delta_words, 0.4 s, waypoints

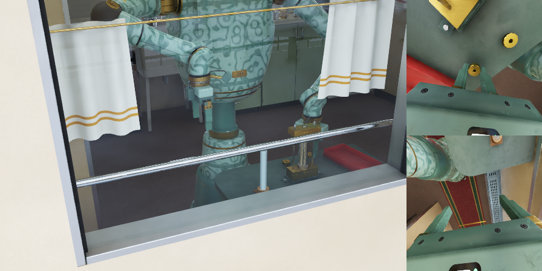R -26 537 1359, 1 100 0, 34 0 -94, 110. L 362 744 1507, 0 100 1, -78 -1 63, 27. Base. Camera 778, -2 40 92, 100 4 0

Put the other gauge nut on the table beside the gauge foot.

R right 0 L down 19 cw 1 close 27 B500500500
